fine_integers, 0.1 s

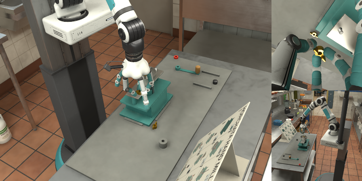R 562 -106 198, 1 -1 -100, 15 99 0, 20, tips 0 -13 145, 91 -30 144, 12 16 146, -12 17 145, -89 -29 145. Base. Camera 1179 -685 883, -57 53 -63, 72 69 -8
56166,-10636,19821,2370,31249,-85,2033,0,-1343,14534,9076,-2952,14450,1198,1623,14568,-1247,1676,14547,-8918,-2888,14490,0,0,0

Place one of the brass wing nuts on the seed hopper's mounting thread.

52670,-9355,20957,-1668,31378,-79,521,0,-180,13871,8974,-2906,14498,211,709,13955,-403,773,13946,-8955,-2895,14478,-5,21,-1
